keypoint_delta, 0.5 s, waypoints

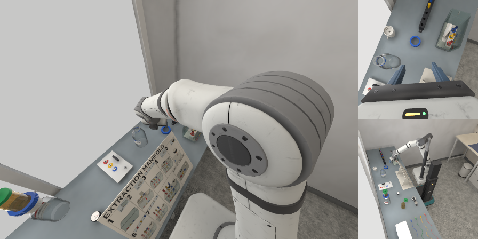R -109 490 429, 5 90 43, 99 0 -12, 70. Base. Head 33 46. Camera 755, 0 72 69, 100 0 0

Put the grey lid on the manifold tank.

R501500500499500499499499500 B394500500
